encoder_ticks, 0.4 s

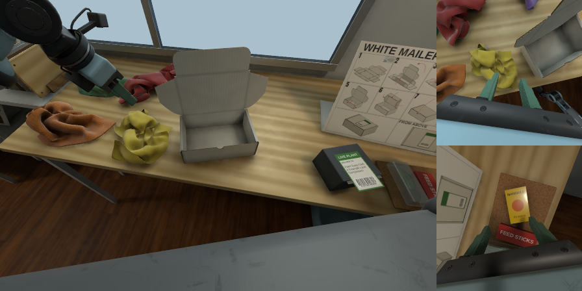R joints 95 107 -84 100 79 -69 78, 304 -698 867, 5 -25 -97, -99 -17 -1, 81. L joints 120 42 -79 98 87 -83 13, 578 177 1005, 26 -21 -94, -68 -73 -3, 44. Torso joints 391. Base. Camera 192 -10 1285, 58 -8 -81, -14 -99 0
3133,3267,1095,3186,2946,1259,2933,81,3414,2528,1146,3165,3042,1101,2193,44,391,0,0,2048

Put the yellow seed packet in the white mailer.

3112,3258,1055,3090,2976,1327,2871,81,3414,2529,1146,3165,3042,1101,2192,44,391,0,0,2048
